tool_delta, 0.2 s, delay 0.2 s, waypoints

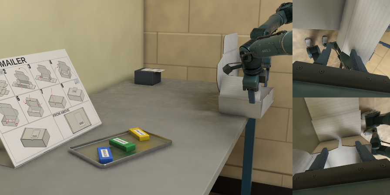R 482 329 1605, -1 100 -1, 91 1 -42, 75. L 391 309 1312, 24 82 52, 37 -57 73, 51. Base. Camera 416, 0 24 97, 100 0 0

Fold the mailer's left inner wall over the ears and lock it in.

R502501508498501500501 L500535547500503500500 B500500500
